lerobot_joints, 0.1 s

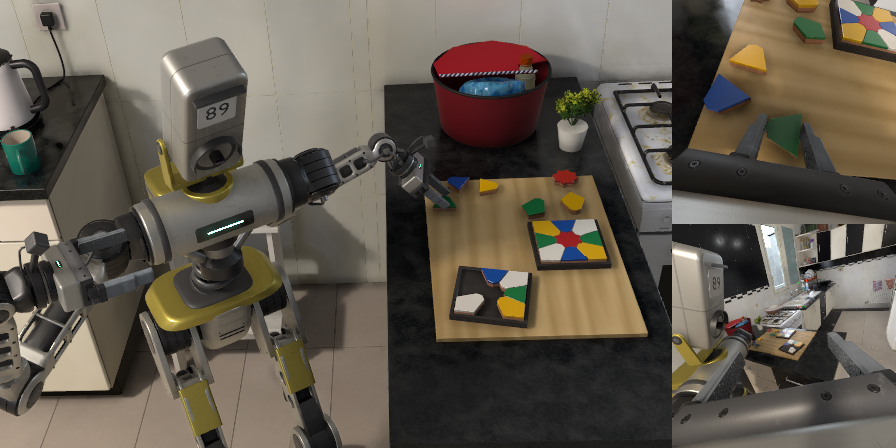R joints 64 49 0 100 -41 88 -21, 334 -217 1314, -4 99 -9, 100 5 3, 110. L joints -45 -6 98 115 -112 68 -26, -51 610 859, 40 58 -71, 83 -56 0, 44. Torso joints 380. Base. Camera 1400 -375 2131, -72 34 -61, 47 88 -7
{"right_j1.pos": 64.4, "right_j2.pos": 49.3, "right_j3.pos": -0.5, "right_j4.pos": 99.8, "right_j5.pos": -40.6, "right_j6.pos": 88.2, "right_j7.pos": -21.3, "right_grip.pos": 100, "left_j1.pos": -45.4, "left_j2.pos": -5.7, "left_j3.pos": 97.7, "left_j4.pos": 115.1, "left_j5.pos": -112.0, "left_j6.pos": 67.6, "left_j7.pos": -25.8, "left_grip.pos": 40, "t1.pos": 380.4, "forward.pos": 0.0, "left.pos": 0.0, "turn_left.pos": 0.0}

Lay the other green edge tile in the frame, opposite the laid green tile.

{"right_j1.pos": 64.4, "right_j2.pos": 49.3, "right_j3.pos": -0.4, "right_j4.pos": 99.8, "right_j5.pos": -40.6, "right_j6.pos": 88.2, "right_j7.pos": -21.3, "right_grip.pos": 100, "left_j1.pos": -46.4, "left_j2.pos": -5.1, "left_j3.pos": 98.5, "left_j4.pos": 116.0, "left_j5.pos": -111.1, "left_j6.pos": 68.7, "left_j7.pos": -24.6, "left_grip.pos": 30, "t1.pos": 380.4, "forward.pos": 0.0, "left.pos": 0.0, "turn_left.pos": 0.0}
